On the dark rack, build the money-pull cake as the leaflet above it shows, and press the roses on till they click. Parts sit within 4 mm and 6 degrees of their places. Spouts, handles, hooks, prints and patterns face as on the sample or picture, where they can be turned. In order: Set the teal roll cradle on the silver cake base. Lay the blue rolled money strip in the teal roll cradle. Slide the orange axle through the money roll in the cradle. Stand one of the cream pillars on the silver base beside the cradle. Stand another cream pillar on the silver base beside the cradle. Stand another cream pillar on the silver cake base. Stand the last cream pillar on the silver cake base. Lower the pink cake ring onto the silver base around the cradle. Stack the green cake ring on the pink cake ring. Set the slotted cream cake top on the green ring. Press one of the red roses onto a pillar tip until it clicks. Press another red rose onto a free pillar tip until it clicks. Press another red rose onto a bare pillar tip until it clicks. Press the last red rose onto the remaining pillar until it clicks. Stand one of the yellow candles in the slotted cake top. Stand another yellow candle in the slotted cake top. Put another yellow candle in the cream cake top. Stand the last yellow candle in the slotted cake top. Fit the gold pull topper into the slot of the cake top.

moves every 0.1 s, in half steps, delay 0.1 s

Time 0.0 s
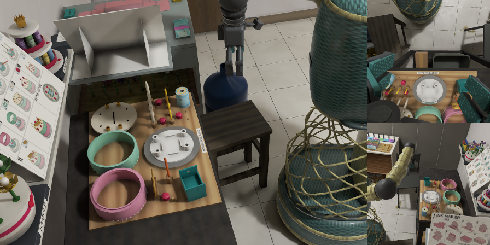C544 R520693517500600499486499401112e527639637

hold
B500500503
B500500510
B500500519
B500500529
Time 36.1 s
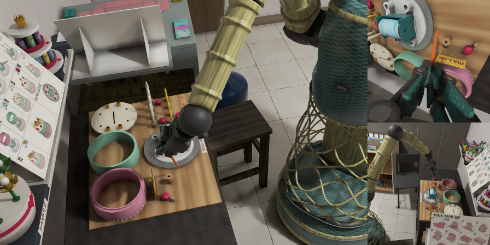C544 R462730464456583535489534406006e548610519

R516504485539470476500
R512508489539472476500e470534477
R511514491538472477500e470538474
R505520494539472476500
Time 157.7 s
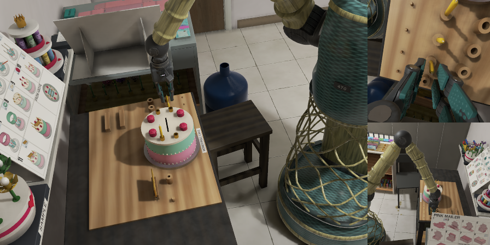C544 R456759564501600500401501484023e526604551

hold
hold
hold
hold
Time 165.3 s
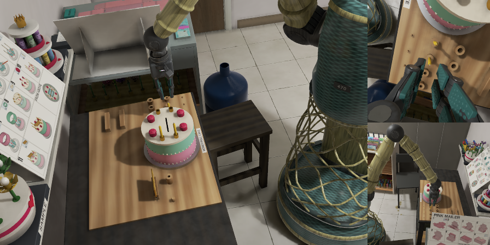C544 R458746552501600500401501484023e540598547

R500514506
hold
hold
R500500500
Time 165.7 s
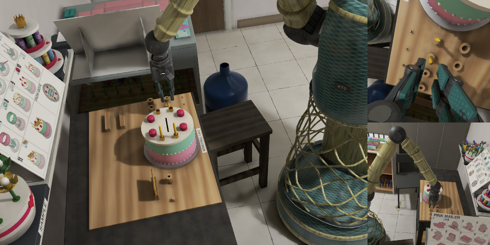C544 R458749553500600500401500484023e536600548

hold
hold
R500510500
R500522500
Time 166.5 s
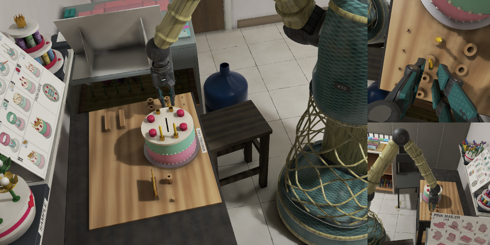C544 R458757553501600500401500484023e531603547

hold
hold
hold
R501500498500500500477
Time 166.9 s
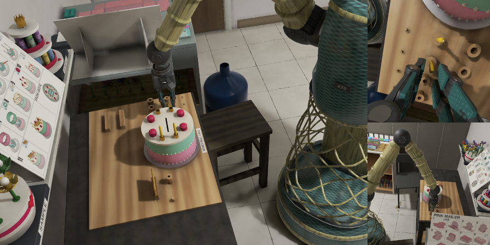C544 R458759553500600500401500484023e529604547

hold
hold
R500498500
hold
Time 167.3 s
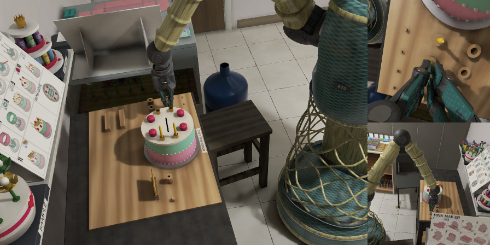C544 R458759553501600500401500484006e529604547

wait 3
R500494500
R500486500
R501474498
R501460498
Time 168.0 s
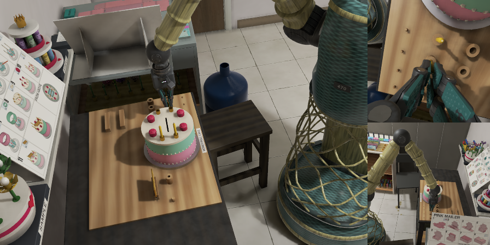C544 R458758553501600500401501484006e530603548

R499438492
R497418485
R497406482e564470497
R497406482
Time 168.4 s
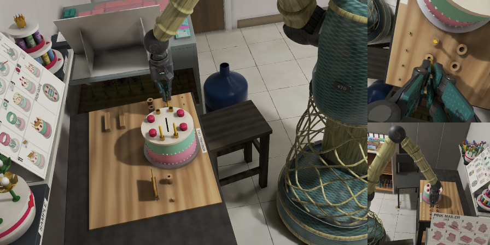C544 R457745552500600500401500484006e539599546

R496410478
R492416467
R487440444
R483468422
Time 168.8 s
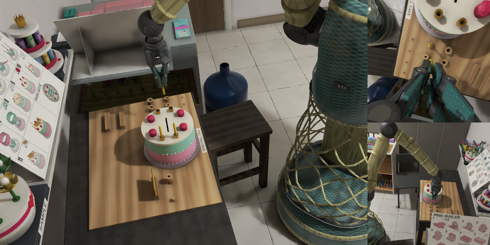C544 R456725546500600500401500484006e552594545

R481494415
R483510419
R487514441
R493514465
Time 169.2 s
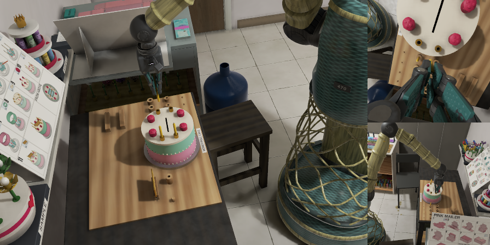C544 R452722529501600500401501484006e553598535

R496506486
R500502497
hold
hold
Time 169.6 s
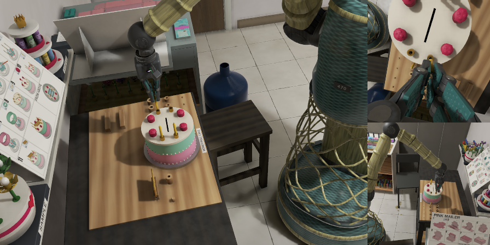C544 R451724525501600500401501484006e552599533

hold
R500502500
R500506500
R501510498
R501510498
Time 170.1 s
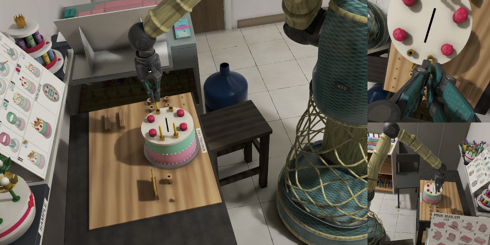C544 R451725524501600500401500484006e551600533

R502510501
R502510501
R500510500
R501512498
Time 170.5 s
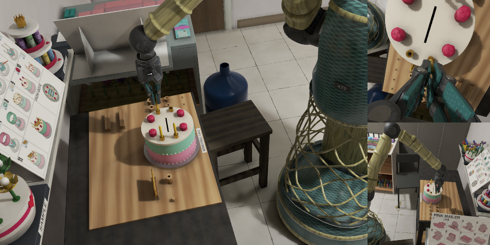C544 R451727525501600500401500484006e550600533

R501514498
R500514500
R500514500
R501514498
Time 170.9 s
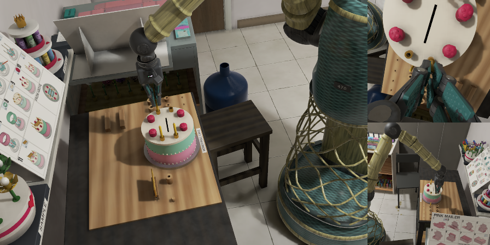C544 R451729525501600499401500484006e549601532

R501516498
R501520498
R500500500
hold
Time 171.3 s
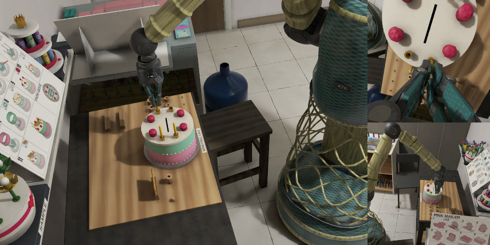C544 R452729525500600499401500484006e548601533

hold
hold
hold
hold
R501500498500500500514
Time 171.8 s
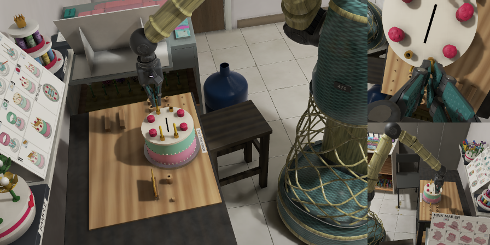C544 R452729525501600500401500484006e549601532

hold
R500498500
hold
hold
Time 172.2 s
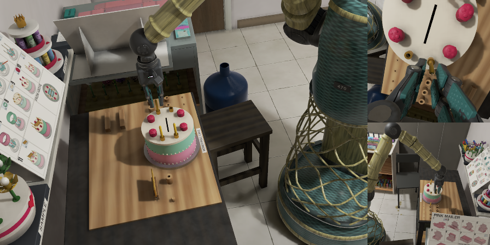C544 R452729524501600500401501484020e549601532

hold
R500490500
R500478500
R501460498
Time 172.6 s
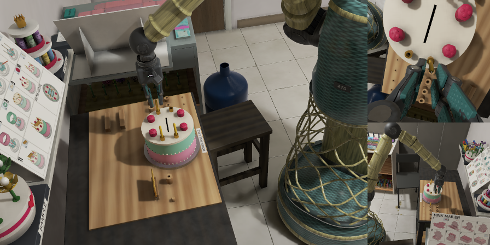C544 R451728525501600500401501484020e549601532

R503446503500502500503
R513440525
R525446548
R530476563
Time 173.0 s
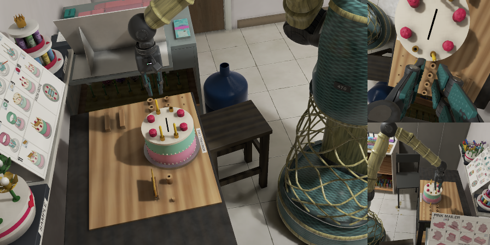C544 R453716528500600500401500485023e555597535

R530516563
R519558543
R507582522
R505592512
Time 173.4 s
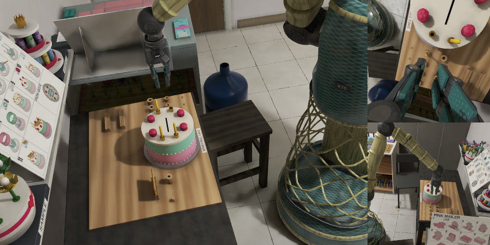C544 R458723539501600499401500485023e557594541

R506592511
R505586510
R505578507
R503556505
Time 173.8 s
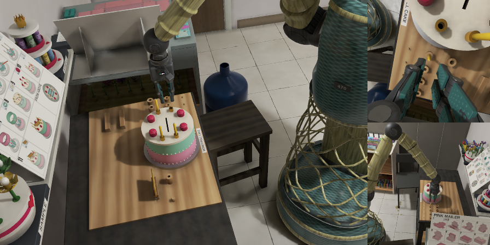C544 R459743541501600500401501485023e545599540

R505534504
R503514503
hold
hold
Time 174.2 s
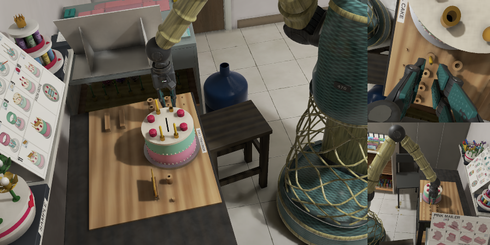C544 R460749542501600500401501485023e540601540

R501500498
hold
R500510500500498500500
R500522500
R500534500
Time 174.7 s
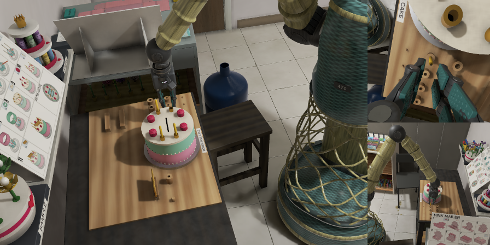C544 R460751542501600500401500484023e539602540

R500540500
R500534500
R500522500
R501508498
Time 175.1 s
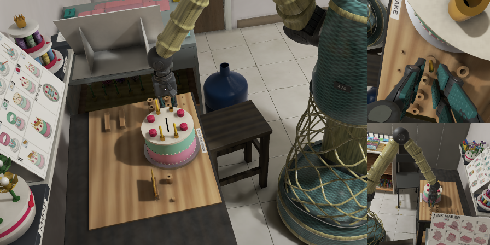C544 R459759542501600500401501484023e533605540

hold
hold
R500500500500500500477
hold
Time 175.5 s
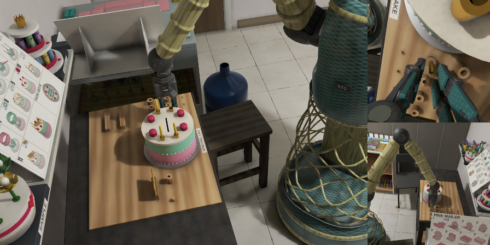C544 R460759542501600500401501484023e532605539

hold
hold
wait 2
R500492500
R502486501
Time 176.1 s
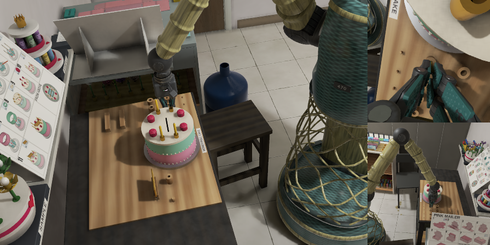C544 R460759542501600500401501484006e532605539

R503474500
R501460498
R501436496
R502414491
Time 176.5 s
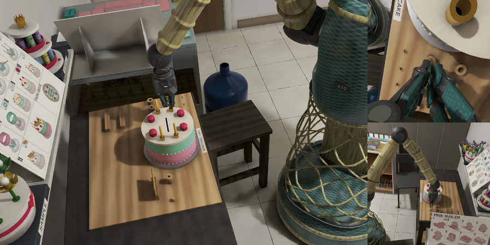C544 R460754542501600500401500484006e536603540

R505402488
R505402488500500500500e566468509
R503406487
R504414477
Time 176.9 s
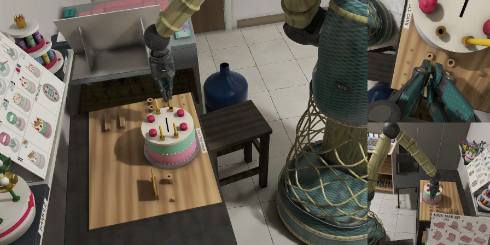C544 R460734540500600499401500484006e551596541

R511448454
R515484434
R510510443
R506516466
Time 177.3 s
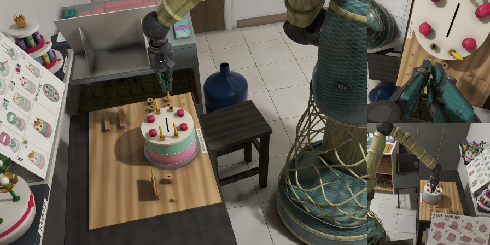C544 R462721531500600500401500484006e561594537

R505510485
hold
hold
hold
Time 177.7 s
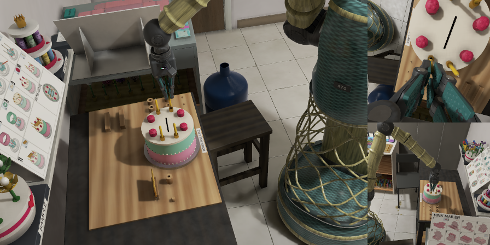C544 R463724526501600499401500484006e561596534

hold
R500502500
R501506498
R500510497499500502500
R500512500
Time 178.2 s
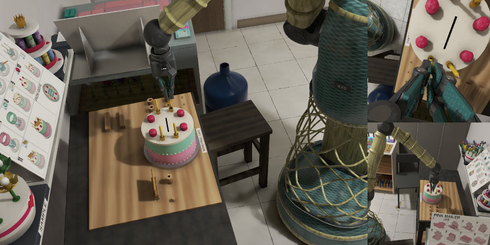C544 R463724526501600499401500484006e561596534

R502510501
R500510500
R501510498
R501512498
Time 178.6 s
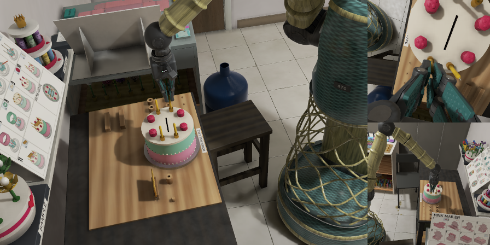C544 R463727526500600499401500484006e559596534

R500512500
R500514500
R501514498
R501514498
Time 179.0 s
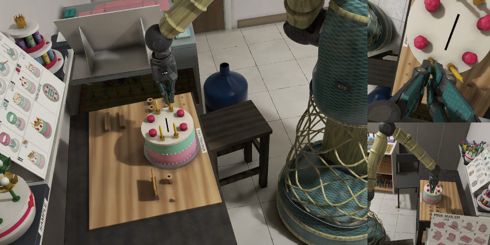C544 R463729526500600499401500484006e558597534

R503516500
R501520498
R498500499
hold
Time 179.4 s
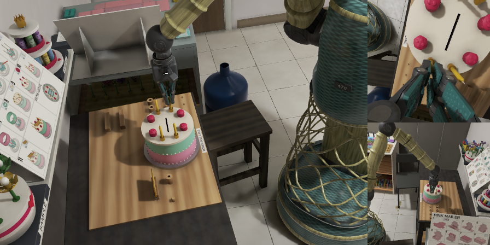C544 R463729526499600498401499484006e557597534

hold
hold
hold
hold
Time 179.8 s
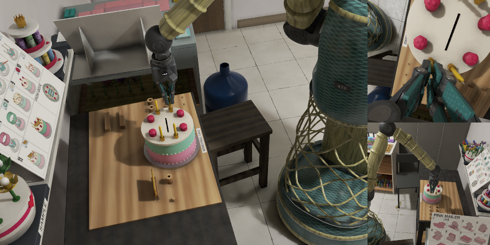C544 R463729526500600499401500484006e558597534

R503500503
R505500504500498500500
hold
hold
R500500500
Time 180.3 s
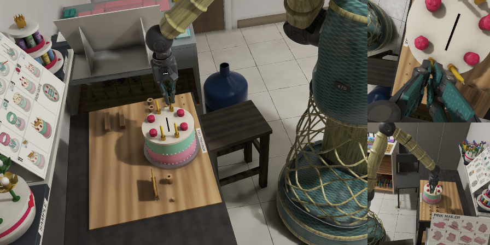C544 R463729526500600499401500483006e558597534

hold
R500500500502500501514
hold
hold
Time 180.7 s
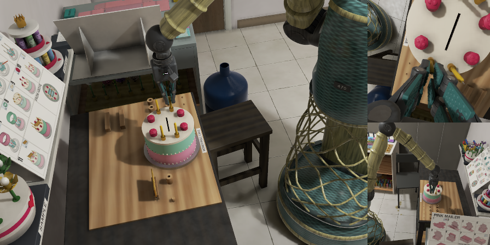C544 R463729526500600499401499483018e558597534

hold
hold
R500500500
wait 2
R502490501
